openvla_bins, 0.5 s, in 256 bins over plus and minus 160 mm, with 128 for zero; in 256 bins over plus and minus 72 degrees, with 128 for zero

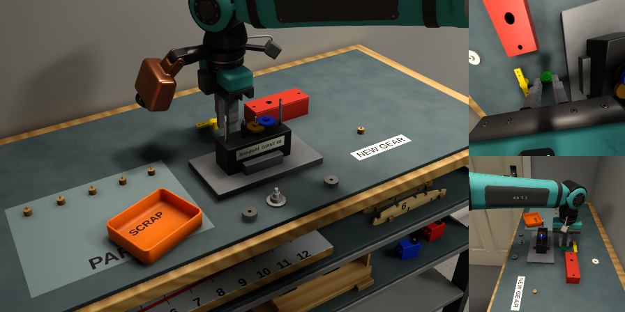R -13 -56 935, 2 83 56, 49 48 -73, 22. Camera 520, -2 -83 -56

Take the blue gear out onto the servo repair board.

155 100 69 128 128 128 50
